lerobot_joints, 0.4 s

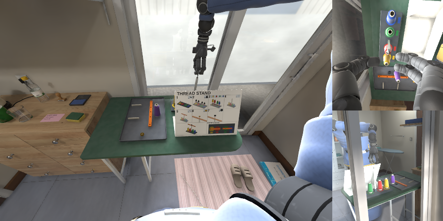R joints 133 38 -131 91 -77 31 -36, 821 -369 316, 2 0 -100, -99 16 -2, 34, tips 0 -29 158, 15 28 160, -15 28 160. Torso joints 615. Base. Camera 138 -22 637, 72 -14 -68, -19 -98 0
{"j1.pos": 133.3, "j2.pos": 38.5, "j3.pos": -131.3, "j4.pos": 91.3, "j5.pos": -77.4, "j6.pos": 30.9, "j7.pos": -36.1, "grip.pos": 22, "thumb_x.pos": 0.0, "thumb_y.pos": -29.1, "thumb_z.pos": 158.2, "index_x.pos": 15.2, "index_y.pos": 27.8, "index_z.pos": 159.7, "middle_x.pos": -15.2, "middle_y.pos": 27.5, "middle_z.pos": 159.8, "t1.pos": 615.4, "forward.pos": 0.0, "left.pos": 0.0, "turn_left.pos": 0.0}

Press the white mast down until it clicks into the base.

{"j1.pos": 132.9, "j2.pos": 38.0, "j3.pos": -131.2, "j4.pos": 89.9, "j5.pos": -78.4, "j6.pos": 32.3, "j7.pos": -35.4, "grip.pos": 23, "thumb_x.pos": 0.0, "thumb_y.pos": -29.4, "thumb_z.pos": 158.0, "index_x.pos": 15.2, "index_y.pos": 28.0, "index_z.pos": 159.4, "middle_x.pos": -15.2, "middle_y.pos": 27.6, "middle_z.pos": 159.7, "t1.pos": 615.3, "forward.pos": 0.0, "left.pos": 0.1, "turn_left.pos": 0.0}
